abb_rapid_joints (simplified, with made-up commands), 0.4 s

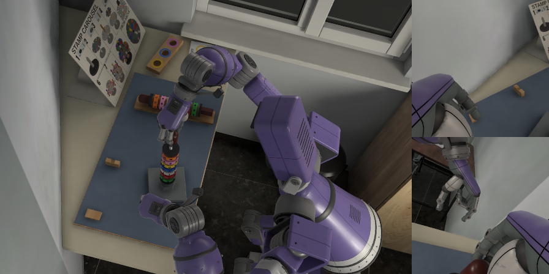R joints 152 23 -65 77 110 -91 -1, 509 0 346, 1 0 -100, 39 92 0, 26, tips 15 26 124, 24 66 126, 6 67 125, -10 42 56. L joints 142 65 -67 113 97 -81 51, 499 186 247, -5 -34 -94, -99 14 0, 38, tips 15 -11 124, 15 -83 125, 6 -44 74, -10 -40 66. Torso joints 244. Base. Camera 390 740 1539, 2 -54 -84, -97 -21 12
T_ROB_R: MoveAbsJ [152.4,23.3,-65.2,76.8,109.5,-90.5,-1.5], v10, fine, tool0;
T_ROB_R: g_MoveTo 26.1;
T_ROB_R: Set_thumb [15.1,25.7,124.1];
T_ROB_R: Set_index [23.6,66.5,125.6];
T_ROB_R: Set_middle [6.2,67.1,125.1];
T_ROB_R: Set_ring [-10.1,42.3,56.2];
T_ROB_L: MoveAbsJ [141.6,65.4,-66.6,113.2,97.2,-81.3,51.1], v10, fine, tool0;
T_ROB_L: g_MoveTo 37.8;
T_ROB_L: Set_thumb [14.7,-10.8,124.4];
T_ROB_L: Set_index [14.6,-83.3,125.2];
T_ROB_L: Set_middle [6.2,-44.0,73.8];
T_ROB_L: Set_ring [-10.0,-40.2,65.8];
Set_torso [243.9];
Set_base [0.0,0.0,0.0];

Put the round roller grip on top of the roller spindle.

T_ROB_R: MoveAbsJ [151.4,24.1,-65.2,78.5,109.2,-89.7,-1.1], v20, fine, tool0;
T_ROB_R: g_MoveTo 11.4;
T_ROB_R: Set_thumb [16.3,41.6,120.1];
T_ROB_R: Set_index [22.9,57.1,123.0];
T_ROB_R: Set_middle [5.9,59.7,122.0];
T_ROB_R: Set_ring [-10.1,42.3,56.1];
T_ROB_L: g_MoveTo 37.5;
T_ROB_L: Set_thumb [15.2,-11.4,124.4];
T_ROB_L: Set_index [14.6,-83.2,125.2];
T_ROB_L: Set_middle [6.2,-43.7,73.4];
T_ROB_L: Set_ring [-10.0,-40.2,65.9];
Set_base [-0.2,0.2,0.0];
